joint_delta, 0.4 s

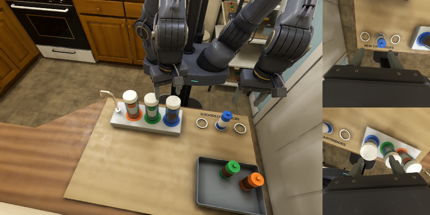R joints -67 42 -58 95 17 67 160, 434 -52 216, 0 0 -100, 47 -88 0, 68. L joints -19 15 -14 104 -18 65 14, 419 222 216, 0 0 -100, 2 -100 0, 64. Torso joints 524. Base. Camera 814 -12 660, -58 -9 -81, -17 98 1

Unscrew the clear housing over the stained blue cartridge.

R496518522482508503497500 B500500500
